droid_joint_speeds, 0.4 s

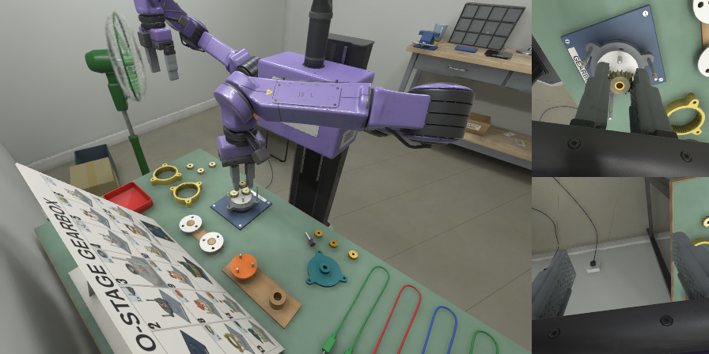R joints 166 73 51 112 6 -152 103, 363 -349 241, 0 0 -100, 0 100 0, 94. L joints 122 34 73 103 -32 -104 -22, 459 94 105, 0 0 -100, 87 -49 0, 23. Torso joints 631. Camera 770 424 501, -59 -49 -64, -66 75 3

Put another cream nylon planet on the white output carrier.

[0.00, 0.00, 0.00, 0.00, 0.00, 0.00, 0.00, 0.00, -0.08, 0.01, -0.04, 0.06, -0.14, 0.11, -0.02, 1.00, 0.000]
